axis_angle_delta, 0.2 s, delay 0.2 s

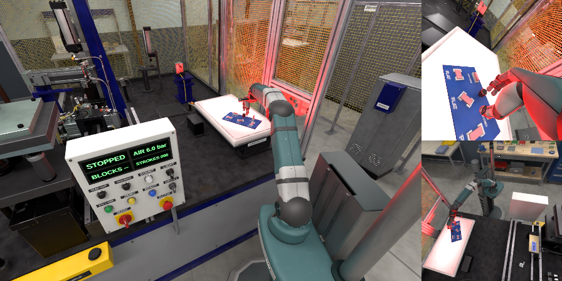R 60 -746 254, 0 -10 -100, -2 -100 10, 36, tips 15 21 124, 24 72 125, 6 72 125. Base. Camera 357 414 871, -5 -81 -58, -100 7 -1

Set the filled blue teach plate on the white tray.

position: 0.0 7.7 3.1; rotation: -1.00 0.02 0.00 11.3; thumb: 0.0 -0.1 -0.1; index: 0.0 0.0 0.0; middle: 0.0 0.1 0.1
base: 0.0 0.0 0.0
